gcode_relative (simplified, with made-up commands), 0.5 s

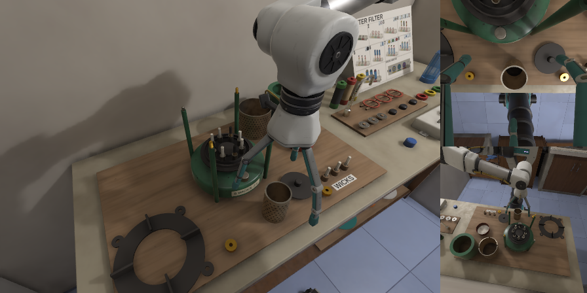R 377 38 932, 0 0 -100, -50 -87 0, 175, tips 0 -96 200, 82 48 200, -82 47 199. Camera 182 271 1322, 65 -32 -69, -48 -88 -5

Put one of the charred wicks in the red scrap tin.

G91 G1 X11.2 Y3.8 Z47.7 A0.0 B-0.4 C-2.2 S133.9
M100 (thumb) 0.0 20.0 0.2
M100 (index) -17.9 -10.2 0.3
M100 (middle) 19.2 -11.1 0.2
